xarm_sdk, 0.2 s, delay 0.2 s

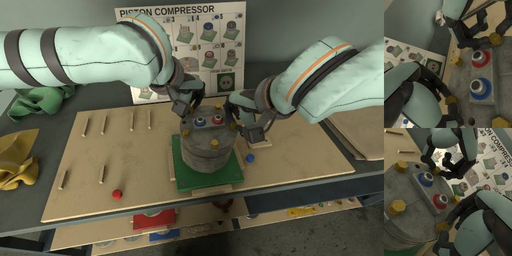R 447 -100 164, 0 0 -100, 92 40 0, 4, tips 15 26 89, 16 48 91, 6 37 61. L 495 -7 163, 0 1 -100, -76 65 1, 4, tips 14 -25 90, 15 -48 91, 6 -36 61. Base. Head -1 37. Camera 206 -4 459, 63 -1 -78, -2 -100 0
right.set_servo_cartesian([447.1, -100.4, 164.1, -179.9, 0.1, 113.3])
right.set_gripper_position(39)
right.move_thumb(14.6, 26.3, 89.5)
right.move_index(15.6, 48.4, 90.8)
right.move_middle(5.6, 36.8, 60.8)
left.set_servo_cartesian([494.5, -7.2, 163.5, 179.6, 0.4, -130.9])
left.set_gripper_position(45)
left.move_thumb(14.5, -25.4, 90.3)
left.move_index(15.5, -48.0, 90.7)
left.move_middle(5.6, -36.5, 61.0)
base.move(0.0, 0.0, 0.0)
head.move(-1.0, 37.0)

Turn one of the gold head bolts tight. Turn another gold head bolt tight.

right.set_servo_cartesian([445.1, -99.4, 163.9, -180.0, 0.1, 63.9])
right.set_gripper_position(0)
right.move_thumb(15.6, 32.3, 87.5)
right.move_index(16.7, 42.4, 87.8)
right.move_middle(5.6, 36.8, 56.7)
left.set_servo_cartesian([495.2, -7.9, 162.8, 179.5, 0.0, -180.1])
left.set_gripper_position(0)
left.move_thumb(15.5, -29.3, 88.5)
left.move_index(15.5, -45.0, 89.6)
left.move_middle(5.6, -36.5, 56.9)
base.move(0.0, -0.2, 0.0)
